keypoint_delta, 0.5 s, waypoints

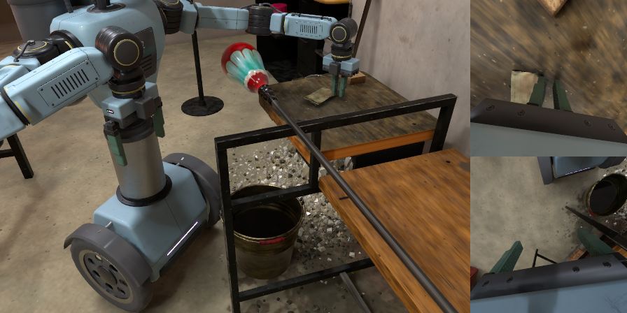R -223 431 696, 0 100 0, 50 0 87, 110. L 321 593 1239, 1 100 -1, 70 -1 -72, 19. Camera 1230, -3 56 83, 100 6 0

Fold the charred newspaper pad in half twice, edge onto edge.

R500499500 L500502500
